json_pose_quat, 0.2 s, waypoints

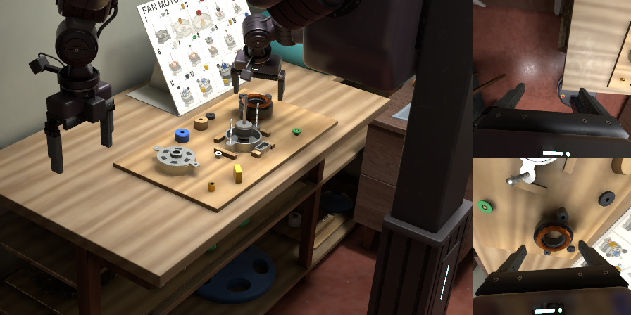R 500 -356 79, 13 -35 -93, 93 37 0, 106. L 401 369 251, 0 0 -100, 0 -100 0, 110. Base. Camera -479 1218 953, 47 -72 -50, -82 -57 6
{"right": {"position": [0.500, -0.356, 0.079], "rotation": [0.156, 0.553, 0.811, -0.109], "gripper": 0.106}, "left": {"position": [0.401, 0.369, 0.251], "rotation": [0.001, 1.000, 0.000, -0.001], "gripper": 0.110}, "base": [0.000, 0.000, 0.000]}

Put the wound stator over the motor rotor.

{"right": {"position": [0.502, -0.355, 0.058]}}
